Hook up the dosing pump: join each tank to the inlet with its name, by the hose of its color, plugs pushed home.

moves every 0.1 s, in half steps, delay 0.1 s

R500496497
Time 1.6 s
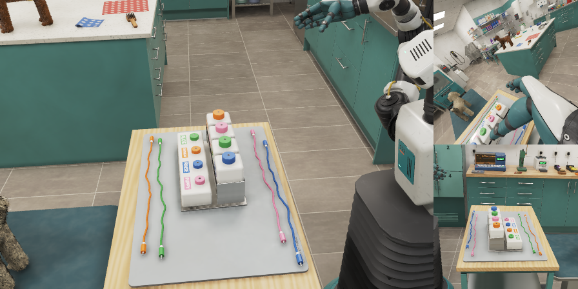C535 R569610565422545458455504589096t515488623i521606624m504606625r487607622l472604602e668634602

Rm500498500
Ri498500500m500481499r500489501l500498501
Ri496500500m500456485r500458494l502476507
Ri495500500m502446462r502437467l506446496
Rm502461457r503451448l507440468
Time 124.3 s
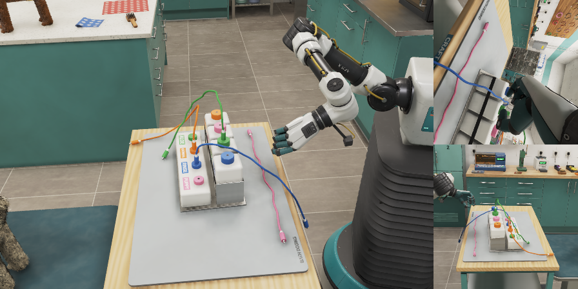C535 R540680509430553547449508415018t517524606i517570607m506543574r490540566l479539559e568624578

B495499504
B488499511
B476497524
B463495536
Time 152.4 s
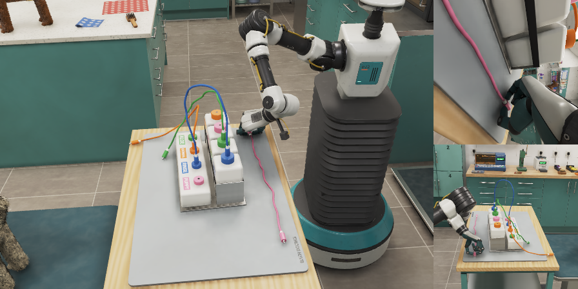C535 R526721587491582557401499486007t517529607i518560609m507543574r490540566l478539559e534629620

R507502505i501494499
Ri501494499
Ri501494499
Rt500505498i501495497
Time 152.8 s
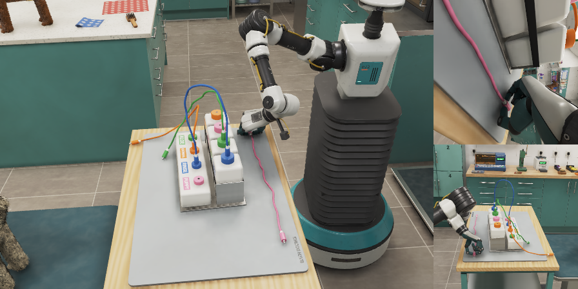C535 R526721587491582557401499486006t517529607i518557609m507543574r490540566l478539559e534629620

Rt502516493i503486491m500500498r500500498l501501498
Rt503524487i505479484m500500497r500500497
Rt503525484i506476481m500500497r500500497l501501497
Rt503526484i506475481m500500497r500500497
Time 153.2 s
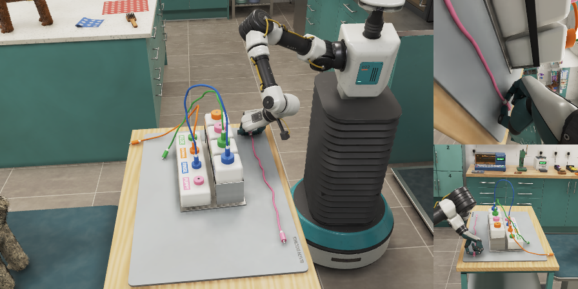C535 R526721587491582557401499485003t518532606i518557608m507543571r490540564l479540558e534630620

Rt503525483i506474480m500500497r500500497l500500498
Rm500500497r500500497l500500498
Ri506474480m500500497r500500497l500500498
hold
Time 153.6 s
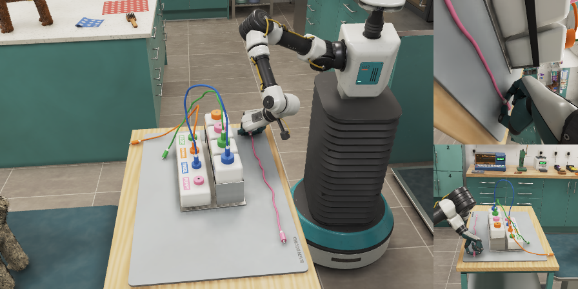C535 R526721587491582557401500485002t518533607i519558609m507543568r490540560l479540555e534629620

Rm500500497r500501497l500501498
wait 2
R503480503m500501498r500501499l500501498
R503456503
R503424500494504503500t502523484i506475480r500501499
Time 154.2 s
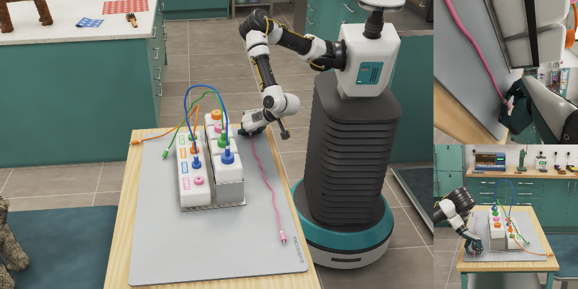C535 R526720587491582557401500485002t518533607i518558609m507544564r490541557l478541552e534629621

R502406496486508505500t501519487i505478483m500501498r500501498l500501499
R500404492476512509500t501515490i504481487l500501499
R501416489470514511500t500512492i503484489r499501499
R499432484467516514500t501515490i504481487
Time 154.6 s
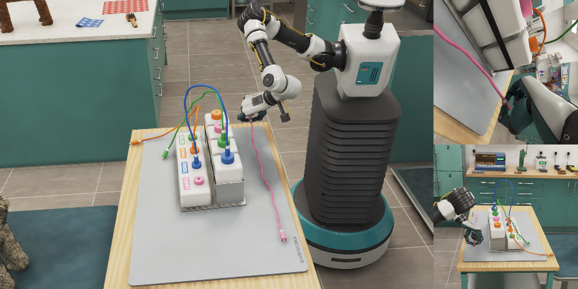C535 R526704585491587549401496490003t518533607i518558609m507545561r490542555l478542550e533626631

R499442482467518514500t501517488i504479485m500500501
R499450482467518514500t502519487i505478483l501499501
R498454483465516513500t501515491i504481487r500501500
R498458483465514513500t501511494i503485490m500500499
